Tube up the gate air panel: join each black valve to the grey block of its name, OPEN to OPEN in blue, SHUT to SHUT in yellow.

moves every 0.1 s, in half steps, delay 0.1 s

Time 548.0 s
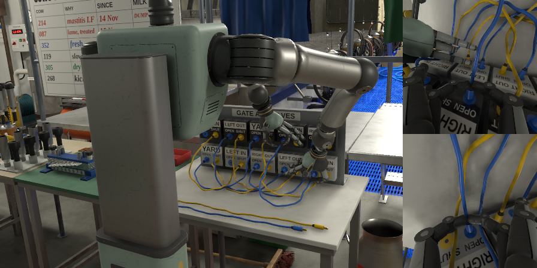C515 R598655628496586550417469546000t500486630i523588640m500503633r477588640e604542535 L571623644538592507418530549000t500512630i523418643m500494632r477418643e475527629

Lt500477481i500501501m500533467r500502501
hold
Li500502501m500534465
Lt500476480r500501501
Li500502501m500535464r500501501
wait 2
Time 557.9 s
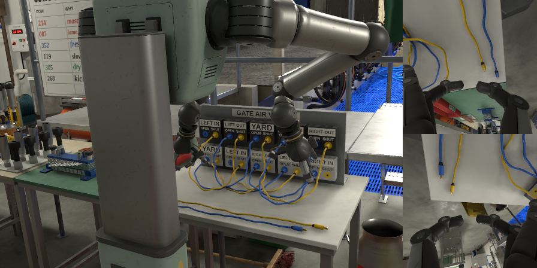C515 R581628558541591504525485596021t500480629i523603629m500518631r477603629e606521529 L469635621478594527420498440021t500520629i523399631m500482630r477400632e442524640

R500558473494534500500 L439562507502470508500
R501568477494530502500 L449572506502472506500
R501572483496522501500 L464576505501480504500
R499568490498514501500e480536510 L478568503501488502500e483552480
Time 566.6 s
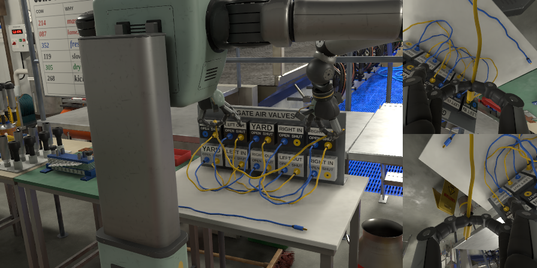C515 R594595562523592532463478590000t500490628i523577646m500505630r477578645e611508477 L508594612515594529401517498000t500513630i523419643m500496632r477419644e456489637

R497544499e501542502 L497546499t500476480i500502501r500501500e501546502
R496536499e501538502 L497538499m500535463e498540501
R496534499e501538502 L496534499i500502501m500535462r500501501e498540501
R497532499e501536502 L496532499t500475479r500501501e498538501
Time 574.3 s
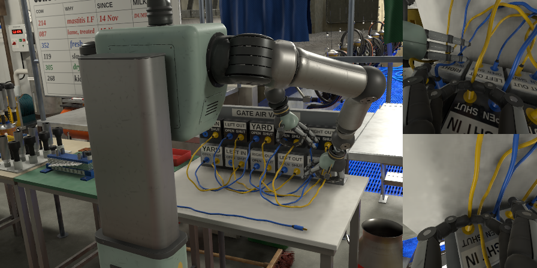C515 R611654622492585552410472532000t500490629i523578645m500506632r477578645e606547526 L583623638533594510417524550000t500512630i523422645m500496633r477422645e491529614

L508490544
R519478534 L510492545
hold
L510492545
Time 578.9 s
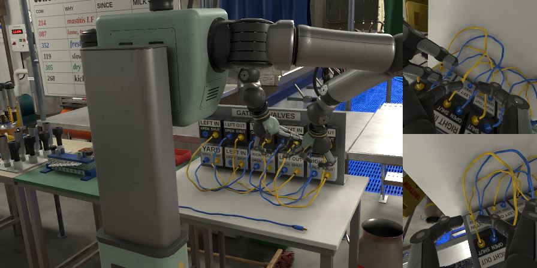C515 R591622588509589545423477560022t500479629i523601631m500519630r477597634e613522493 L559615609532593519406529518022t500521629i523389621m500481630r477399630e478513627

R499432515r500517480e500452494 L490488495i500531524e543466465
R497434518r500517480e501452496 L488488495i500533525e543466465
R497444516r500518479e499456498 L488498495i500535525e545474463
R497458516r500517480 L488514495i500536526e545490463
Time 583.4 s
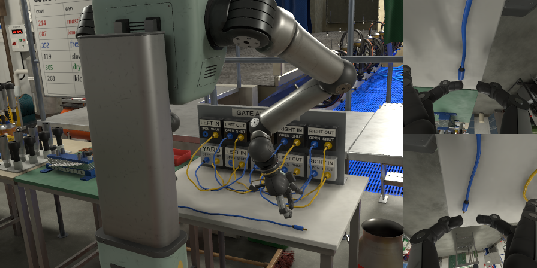C515 R564651554541591498532488594022t500479629i523601630m500519630r477600631e591543539 L439657621467592520446499416022t500521629i523397629m500481630r477399630e416540635

hold
hold
R501516497499504503500 L509504501503504497500
R503534497497508503500 L517512507506510494500e498514492
R503544497497510503500 L521518508508512493500e492522488
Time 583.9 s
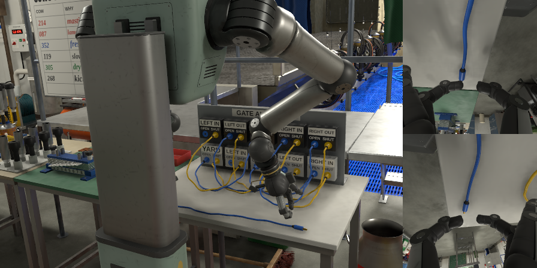C515 R564654554540592496534489594022t500479629i523601630m500519630r477600631e591544539 L441658621469592522444501417022t500521629i523397629m500481630r477399630e416542634

R502546499497510505500e493524485 L519522507508510493500e494522487
R500542500e493528477 L512526505506506494500e493522485
R501534497499502503500e493524483 L504528501e488524483
R499520498 L500518500502500499500e492516488
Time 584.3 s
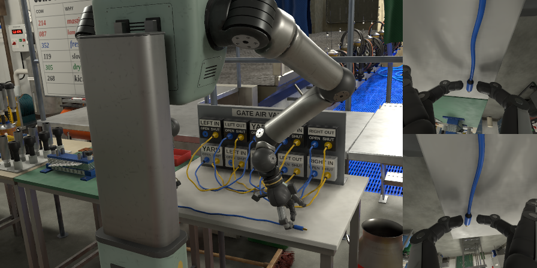C515 R565664554537592492539492592022t500479629i523601630m500519630r477600631e589550535 L444663623474592528439507421022t500521629i523397629m500481630r477399630e414547631

hold
R498500501502500499500t500500501
hold
Rt500500502
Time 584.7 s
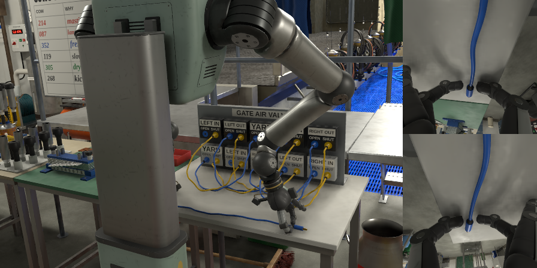C515 R565665553537592492539493592021t500480628i523601630m500519630r477600631e589550535 L445665623474592529439507421021t500520628i523397629m500481630r477399630e414547630

Ri500501499m500499501r500502498 Lt500499501m500501501
R500502500t500504501m500496500 Lt500496501m500504501
R500504500 L500502500m500505500
Ri500502498m500495500 Lt500496501m500505500
Rt500503501m500495500r500503497 Lt500497501m500505500
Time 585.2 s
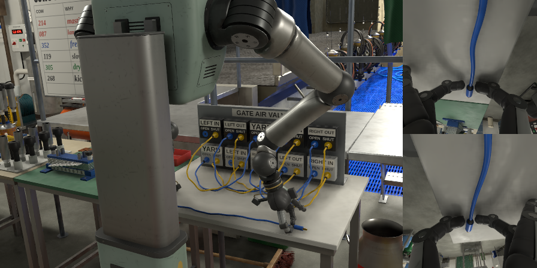C515 R564665553537592492539493592014t500483628i523601631m500515630r477599632e589550535 L444665623474592528439507421013t500516628i523397629m500485631r477399630e414548630

L502502499m500505500
Rt500502501m500495500 Lt500498501m500505500
Rt500502501m500495500 Lt500497501m500505500
Rt500502501m500495500 L500502500t500497501m500505500
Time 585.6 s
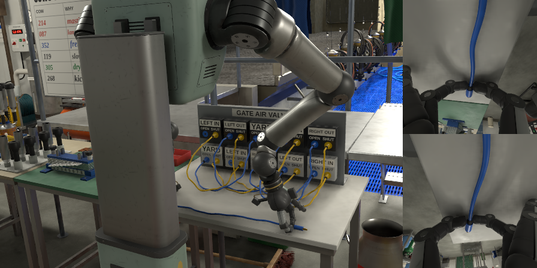C515 R564665553537593492539493592006t500486628i523601631m500510630r477599632e589550535 L444665623474592528439507421005t500514628i523397629m500491631r477399630e414548630

Rt500503501m500495500 Lt500497501m500505500
Rt500499501m500499500 Lt500501500m500501499
Rt500503499i500500499m500493496r500502498 Lt500496498i500502502m500508495r500501500
Rt500507496i500498502m500486491r500499501 Lt500492495i500504504m500515490r500503503
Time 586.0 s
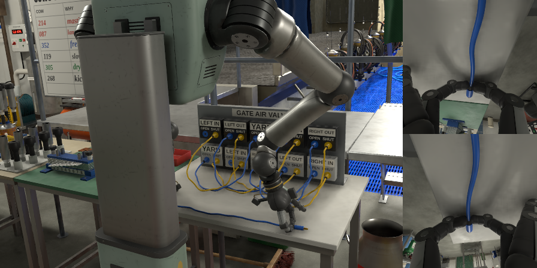C515 R565665553537593492539492592004t500486628i523600631m500508631r477599633e589550535 L444665623474592528439507421003t500513628i523398629m500492631r477399631e414548630

Rt500512493i500495504m500480485r500497503 Lt500487493i500506505m500521485r500505504
R499504498t500519488i500494505m500472475r500496503 L500502500t500481487i500506505m500529474r500505504
R499504498t500522485i500492506m500469470r500495504 L499504498t500478484i500506505m500532469r500506504
Ri500493505m500468470r500495504 L499504498i500506505m500532469r500507505
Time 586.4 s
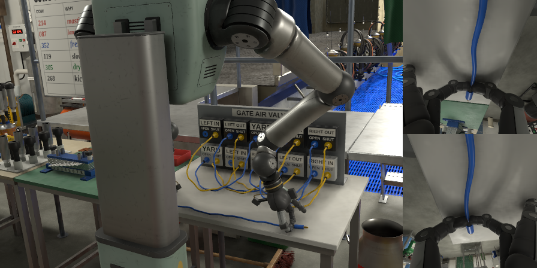C515 R565665553537593493539492592000t500488627i523599632m500506630r477594636e589550535 L444665623474592529439508421000t500511627i523402633m500495629r477405636e414548630

Rt500521485i500492506m500468469r500494504 Lt500479484r500507504
Rt500521485i500494505r500496503 Lr500507504
Rm500467469 Li500507505r500507504
Rr500497501 Lm500532470r500507504
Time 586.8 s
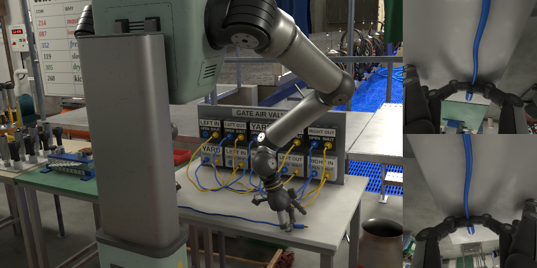C515 R565665554537593493539491592000t500489627i523599633m500506630r477590640e589550535 L445665623475592529439508421000t500511627i523403634m500495629r477414641e413548630

Ri500492506r500499500 Lt500479484r500507503
Rt500522484i500491506m500467468r500499500
R501502497r500496502 L499500498r500504502
R501486497i500494505r500494503 L499484498
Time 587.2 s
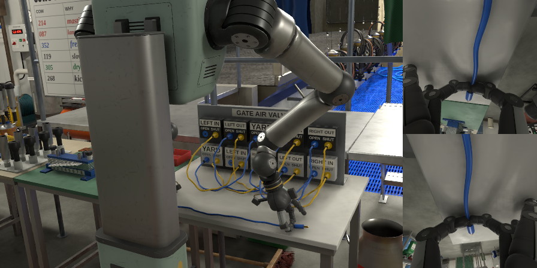C515 R565665554537593493539491592000t500489627i523598633m500506630r477587641e589550535 L445665623475592529439509421000t500511627i523403634m500495630r477421644e413548630

R501464497i500494505r500494503 L497462499498502501500t500478484m500532469
R500440506498496501500t500522483i500493504m500466467r500495503 L500438506500506500500t500479485i500507504m500531471r500502501
R501424516500492500500t500520486i500493504m500469472r500494503 L503422516500508500500t500482487i500507504m500528476r500504501e486458521
R505418528500490500500t500517489i500493504m500472477r500494503e516456522 L507414527499510498500t500485490i500507504m500525481r500505502e483448524
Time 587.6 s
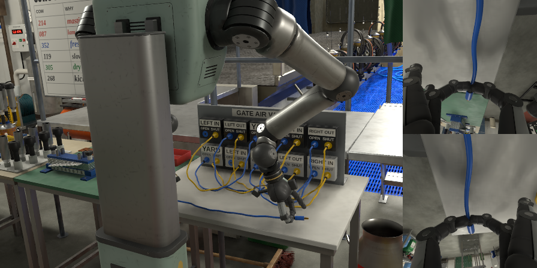C515 R565654556537593494536492593000t500489628i523588640m500506631r477580644e593545535 L445653625476593530436508423000t500510628i523412640m500495630r477423646e410542633

R503418537500488500500i500493504m500472478r500497501e512436544 L507410536499512498500t500486491i500507504m500523483e476442522
R494418542502484499500t500519486i500493504m500470473e502416566 L505410536499516498500t500483489i500507504m500526479r500499500e470442518
R486416542502480499500t500521484m500467469e493406576 L504412532499520496500t500481486i500506503m500529474r500498499e471432515
R477416541502476499500t500523481i500496502m500465464e483404573 L504416526499522496500t500479484m500531470r500497499e472426517
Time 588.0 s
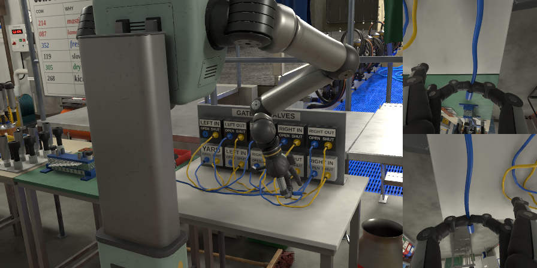C515 R564636565537593500525490596000t500489629i523581644m500507632r477577646e594528547 L447634633482593531428509432000t500510629i523420644m500495631r477425646e403528638

R470418539502474499500e475406567 L505416522501526496500t500477481m500533466r500498499e463434508
R465422536503474501500e470410558 L504418518501528496500i500502501e452448494
R462422537503472501500i500499500e466408553 L501420516499528496500t500478482e442450489
R458422539503470501500i500499500e467418540 L502422514498528494500i500501500e440452482
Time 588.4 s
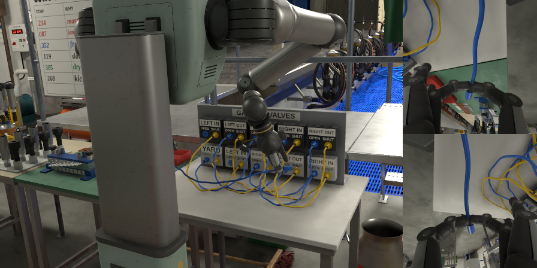C515 R556618575536593510505488599000t500490629i523579645m500507632r477577646e588507561 L447616638492594533416512447000t500510628i523422645m500495631r477423646e392515637

R456422539503470501500i500499500e465418534 L502424514500530494500e436454476
R453424538503470501500i500499500e461416529 L502424512500530494500
R453424538503470501500e471424515 L502424512500530494500
R453422538504470501500e470420510 L502422512500532494500
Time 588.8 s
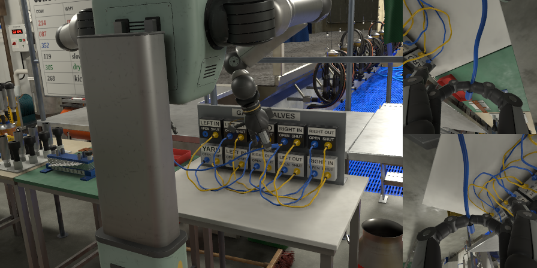C515 R546601584532593519482486597000t500490629i523577645m500507632r477577645e580490567 L448600641504594533407516467000t500510628i523423645m500495631r477423646e377505630

R457426535504470501500e468416504 L503426510501532496500r500499500
R458430534503470501500e476426497 L504428511501528496500
R464440531503474501500e491450490 L501440510499524496500
R472452526503480503500e494468489 L502452508499520496500
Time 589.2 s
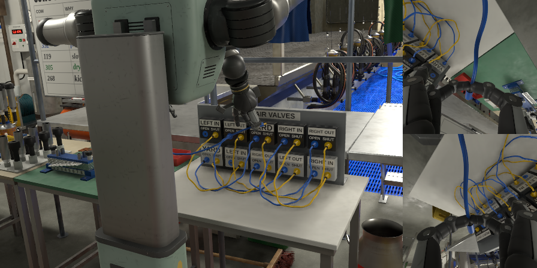C515 R536586592526592528461483591000t500490629i523577645m500507632r477577645e574474567 L448585644515594530403519488000t500510628i523422645m500495631r477422645e366501622

R480466517503488501500 L503466503499514498500
R490480507501494502500 L503480501
R498494501500498500500 L501494497500502500500
R501498497 L501498497
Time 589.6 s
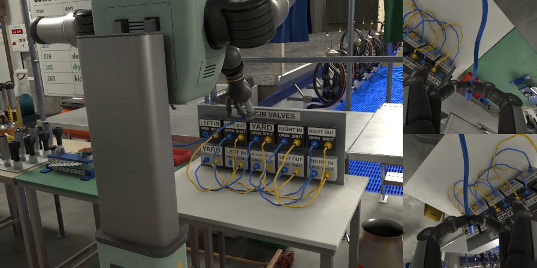C515 R534581595524592530456483588000t500490629i523577645m500507632r477577645e574471565 L448580645518594529402520494000t500510628i523422645m500495631r477422645e364500620

hold
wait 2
R501500496 L501498496
R503500495
R503500495
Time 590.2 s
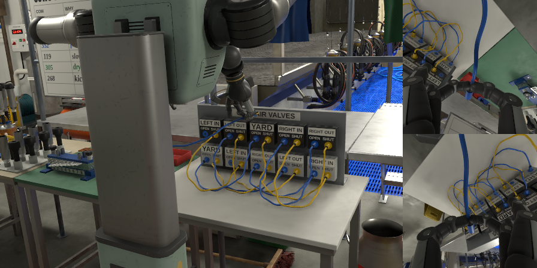C515 R534581595524592530456483588000t500490629i523577645m500507632r477577645e574471566 L448580644518594529402520494000t500510628i523422645m500495631r477422645e364500620

hold
hold
R499502496 L501502496
R499512496e503514497 L501512496e501516502
R501526497e503530497 L501526497e501532502
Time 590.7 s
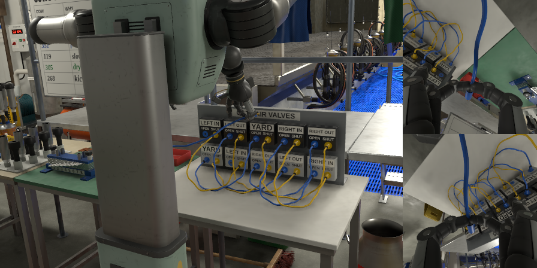C515 R534582595524592530456483588000t500490629i523577645m500507632r477577645e573472566 L448581644518594529402520494000t500510628i523422645m500495631r477422645e364501620

R501540497e504542499 L501538497e501542502
R501548497e503548501 L501548497e503544501
R501556496e501554504 L501554497e501548502
R501548497e503548501 L501546497e501546502
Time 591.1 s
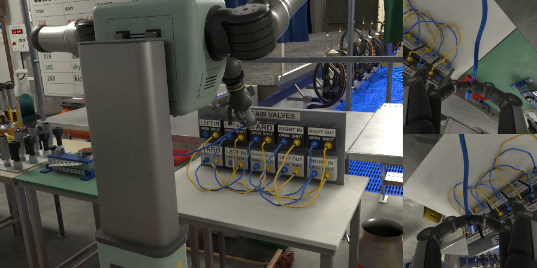C515 R534592595524592530456483588000t500490629i523577645m500507632r477577645e574482566 L448591644518594528402520494000t500510628i523422645m500495631r477422645e364511620

R499544498e502546499 L501542496e501544502
R499542496e502544499 L501542496e500544500
R501542496e504544499 L501540496e500544500
R501540497e503544497 L501540496e500544500
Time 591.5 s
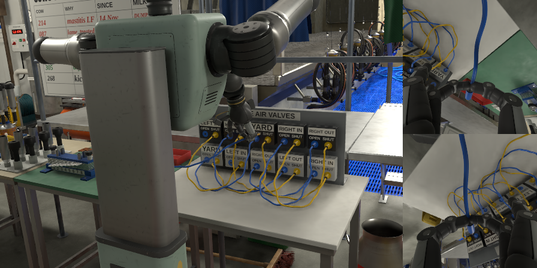C515 R534602595524592530456483588000t500490629i523577645m500507632r477577645e573492566 L448601644518594529402520494000t500510628i523422645m500495631r477422645e364520620

R501540497e504544499 L501540496e501544502
R501540496e502542499 L499540498e501542502
R501534496e503536495 L499532498e500540500
R499518498e502522493 L501516497e500530500
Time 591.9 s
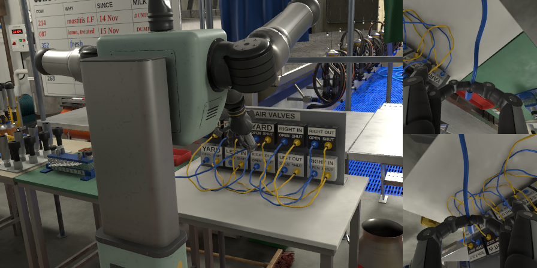C515 R534611595524592530456483588000t500490629i523577645m500507632r477577645e574501566 L448610644518594528402520494000t500510628i523422645m500495631r477422645e364530620

Re503510497
hold
hold
hold
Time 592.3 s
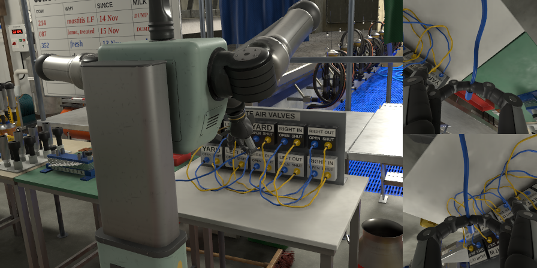C515 R534613595524592530456482588000t500490629i523577645m500507632r477577645e574502565 L448611644518594529402520494000t500510628i523422645m500495631r477422645e364531620

R501500497
hold
R499500498
R490504509501494502500 L506498500500504500500
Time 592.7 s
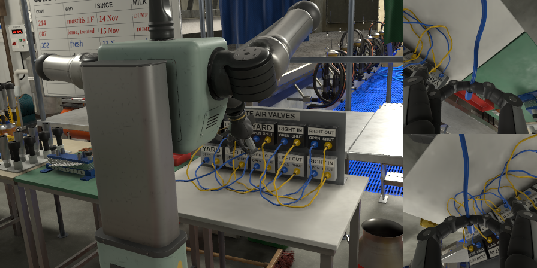C515 R534613595524592530456483588000t500490629i523577645m500507632r477577645e574502566 L448611644518594529402520494000t500510628i523422645m500495631r477422645e364531620

R480510523503490501500 L516498505501510497500
R469518541503484501500 L524500509501516496500
R458524553503478501500e476524524 L530500514499522496500
R451528564504476501500e473528527 L535498516499526496500
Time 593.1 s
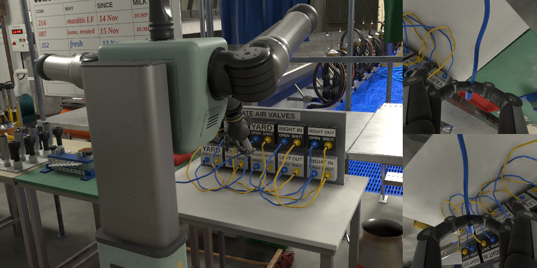C515 R528616602520592533448481584000t500490629i523577645m500507632r477577645e570506569 L452612646522594527402522503000t500510628i523422645m500495631r477422645e365531621

R448530567505474503500e474532525 L539496517500526494500
R447530570505472503500e476532522 L540498519500526494500
R449530571505472503500e474536523 L540500519501526496500
R454534572503474503500e479536519 L541502523501526496500
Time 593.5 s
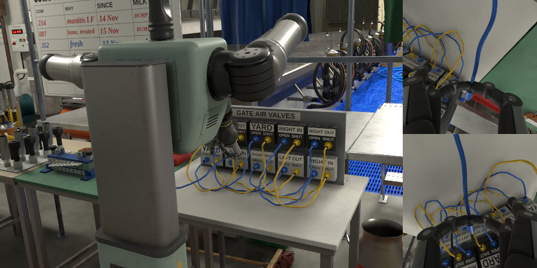C515 R517623618513591539433479571000t500490629i523577645m500507632r477577645e564513575 L461612651530593520406526522000t500510628i523422645m500495631r477422645e368531624

R460538573503476503500e475542521 L542506526501524496500
R469542573505478503500e476542518 L542508533499522496500
R475546573505480503500e476542516 L544512540499520496500
R488552573503484501500 L546518544501516496500
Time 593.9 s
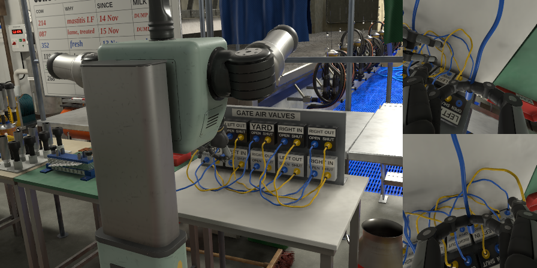C515 R509632635505591542422477558000t500490629i523577645m500507632r477577645e558522579 L470614658536592514412529538000t500510628i523422645m500495631r477422645e375531629

R497556575503486501500e479562513 L546522551501512496500
R505558570503490503500 L545526555499508498500
R517560566503494501500e492582501 L544530557500506500500
R521558558503496501500e489588499 L539528555502504499500
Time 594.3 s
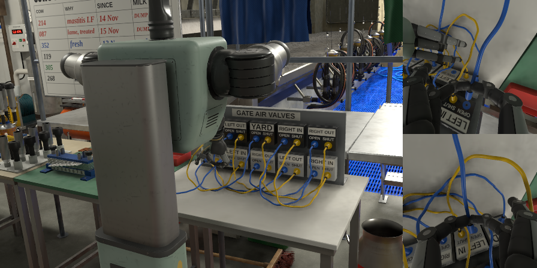C515 R508645651500590543417476550000t500489629i523577645m500506632r477577645e554537581 L480619669539592509417531546000t500510628i523422645m500495631r477422645e387533636

R523554552503498501500e484576497 L535526550502502499500
R517540541e480560498 L527520540502502499500
R513526527502498499500e482542497 L519510527
R506514511e485524500 L508506512
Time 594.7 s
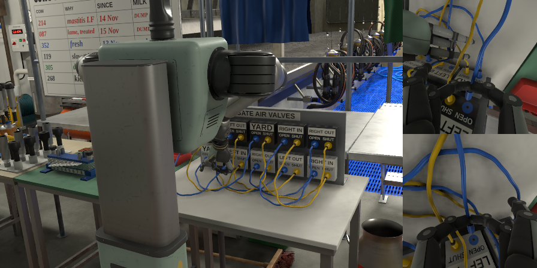C515 R513656662499590543416476549000t500489629i523577645m500506632r477577645e551549580 L487625680540591509418531548000t500510628i523422645m500495631r477422645e396536640

R501502502
hold
hold
L501498497
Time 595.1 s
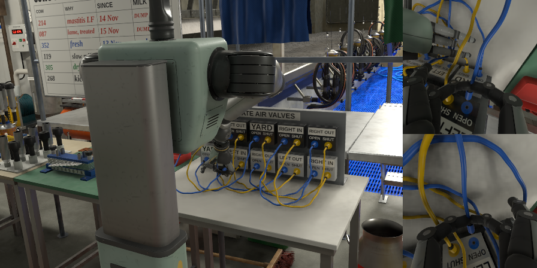C515 R513657663499590544416476548000t500489629i523577645m500506632r477577645e551550580 L488625681540591509418531548000t500510628i523422645m500495631r477422645e396536640

hold
R503498501
R509496516500502500500e487514500 L505494503500498500500
R516492531e483522499 L509492510500496500500
R522492535500502500500 L511490513502494499500
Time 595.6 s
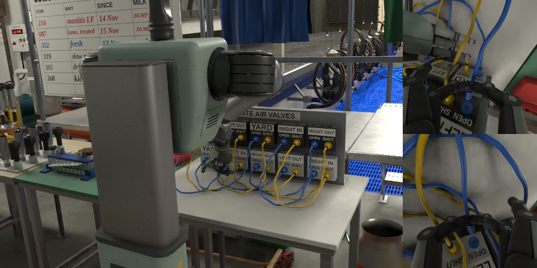C515 R514656666499590544416476549000t500489629i523577645m500506632r477577645e549552580 L488625682540591510417531547000t500510628i523422645m500495631r477422645e397536640

R524492534500504500500 L511492513
R517492526 L508494512
R512494517 L508496512500498500500
R513494515 L511498513
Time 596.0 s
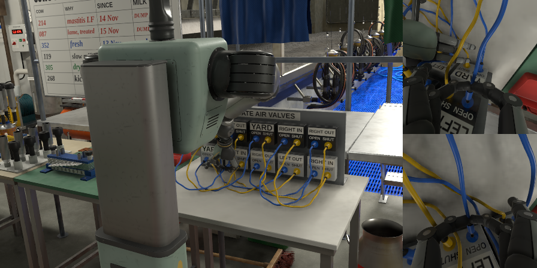C515 R518656672500590544417476550000t500489629i523577645m500506632r477579645e545554581 L490624686540591511416531545000t500510628i523422645m500495631r477422645e400536641

R516494516 L511498513
R512494511m500465465 L507498508
hold
hold
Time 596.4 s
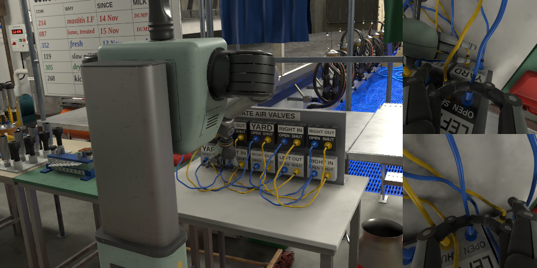C515 R518656674500590544417476550000t500489629i523577645m500506632r477578645e543555581 L491624688540591511416531544000t500510628i523422645m500495631r477422645e402536641

hold
R514492506506500498500 L506496505
R517490507509500495500 L506494506
R518488509 L509492508
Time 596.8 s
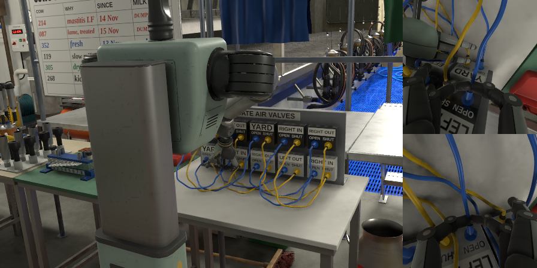C515 R519655674501589546416476549000t500490629i523577645m500506632r477578645e545554581 L491624688539591511416531544000t500510628i523422645m500495631r477422645e402536642

R516488512502500499500 L509492510
R514490512 Lm500533467
R516492512e495510497 L506494506t500480484i500499500m500531471r500500499
Lt500482487i500498499m500529475r500498499
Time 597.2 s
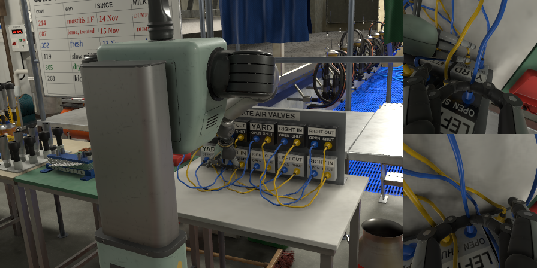C515 R519655675502588548416476548000t500489629i523577645m500506632r477578645e545555581 L492623688539591511416531544000t500510628i523422645m500495631r477422645e403536642

Lt500484488i500497499m500527478r500497498
Lt500486490i500496498m500524482r500495498
Lt500488492i500494497m500521485r500494497
Lt500490494i500494497m500517489r500494497
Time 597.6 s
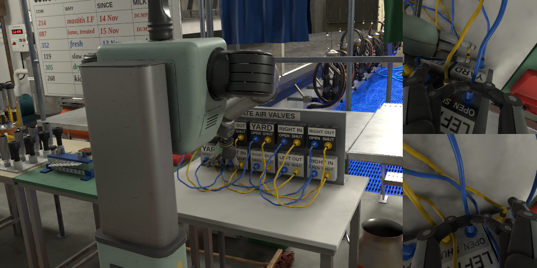C515 R519655675502588548416476548000t500490629i523577645m500506632r477578645e545556580 L492623688539591511416531544000t500510629i523418643m500495631r477418643e403536642

Lt500492495i500493496m500514491r500494496
Lt500494497i500493496m500510494r500493496
Li500494496m500511493r500494496
L506496506
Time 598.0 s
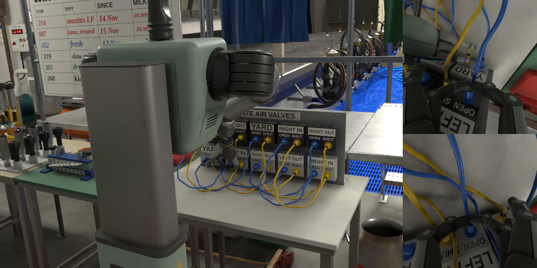C515 R519655675502588548416476548000t500490629i523577645m500506632r477578645e545556580 L492623688539591511416531544000t500511629i523410639m500495631r477410639e403536642

R516490512 L509494510t500492496i500497498m500513492r500497498
R522490516 L514492517
R526488521 L516490522t500491495m500514491
R529488524 L517490528
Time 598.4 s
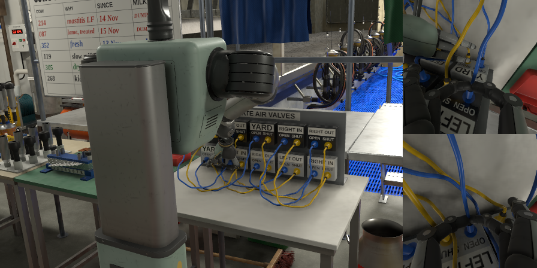C515 R520655675502588547416476548000t500490629i523577645m500507632r477578645e545556580 L492623689539592511416531544000t500511629i523407637m500495631r477407637e405536642

R530490528 L520490531t500490494m500516489
R532490528 L523490533
R526492523 L522490531t500489493i500501501m500518488r500501501
hold
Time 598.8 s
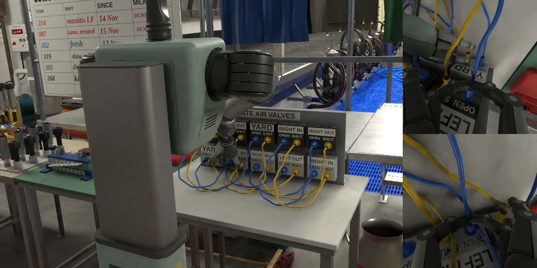C515 R520654676502588547416476548000t500490628i523577645m500507631r477578645e543556580 L493623690539592510416531544001t500512630i523407637m500494632r477407637e407536643

R528492523 Lt500488492i500502501m500520486r500502501
hold
Lt500487492i500502501m500521485r500502501
R524492517 L514490519
R515494508 L509492508t500486491i500501501m500522484r500501501
R508496498 L504496499i500502501m500523483r500501501
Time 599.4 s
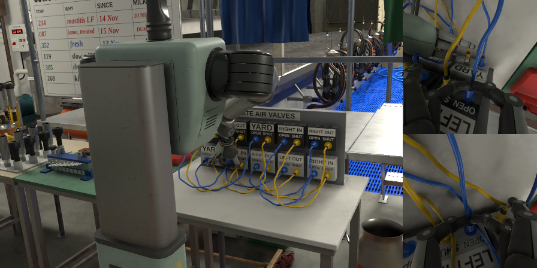C515 R520654676502588548416476548000t500490628i523577645m500507631r477578645e544556580 L493623690539591511416531544000t500512629i523410638m500494632r477410638e406536643

R501498491501502502500 L499498492t500485490m500523482r500502501
R499498490 L499496490
Li500501501m500524481r500502501
Lt500484489
